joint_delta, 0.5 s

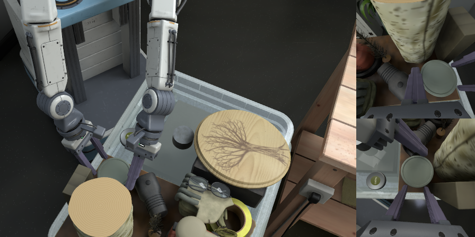R joints 27 48 107 55 22 74, 738 -336 818, 32 17 -93, 47 -88 0, 44. L joints -36 77 47 40 23 123, 840 -295 818, 33 -56 -76, -86 -51 -1, 0. Torso joints 697. Camera 1211 -491 1807, -40 36 -84, 57 82 8

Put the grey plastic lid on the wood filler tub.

R499462527550494489499 L512439564518512474501
